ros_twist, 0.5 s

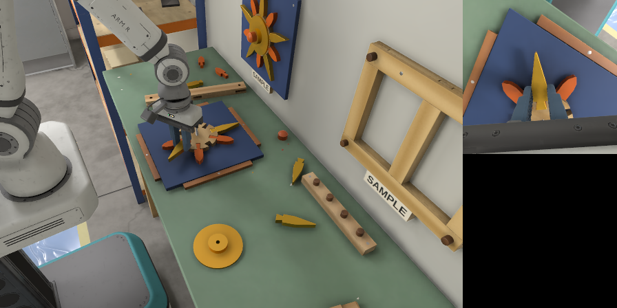R 407 -117 49, -1 0 -100, -51 86 0, 21. Camera 192 -730 639, 36 61 -70, 86 -51 0

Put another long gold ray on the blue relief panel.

twist: {linear: {x: 0.000, y: -0.001, z: -0.012}, angular: {x: 0.00, y: 0.00, z: 0.02}}
gripper: {position: 0.000}
